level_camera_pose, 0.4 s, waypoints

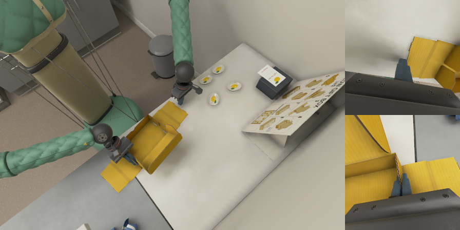R -271 942 212, 49 77 -41, -64 0 -77, 2. L -49 941 517, -15 97 -19, -62 -24 -75, 0. Base. Camera 967, -9 90 43, 100 10 0
R432736303549577459436500423002 L488735379485597481438476425000 B500500500

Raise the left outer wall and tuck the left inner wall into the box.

R432738303553577464437507423000 L487737377484597481437476426000
